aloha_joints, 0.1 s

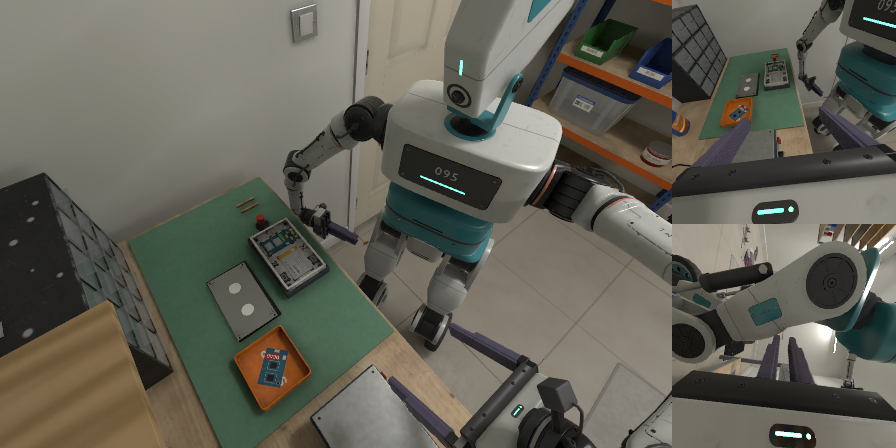R joints 12 45 -119 41 20 97 -98, 60 -244 635, -1 100 1, -1 -1 100, 16. L joints 117 39 -120 71 -11 84 -91, 481 115 1099, -29 -76 -58, -94 35 0, 128. Torso joints 334. Base. Camera 680 64 1648, -51 -32 -80, -53 85 0
[2.044, 0.688, -2.101, 1.246, -0.199, 1.459, -1.585, 1.00, 0.214, 0.777, -2.085, 0.714, 0.352, 1.699, -1.703, 0.13, 0.334, 0.000, 0.000, 0.000]

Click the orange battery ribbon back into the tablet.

[2.043, 0.687, -2.101, 1.245, -0.199, 1.459, -1.585, 1.00, 0.197, 0.757, -2.077, 0.675, 0.367, 1.712, -1.686, 0.13, 0.335, 0.000, 0.000, 0.000]
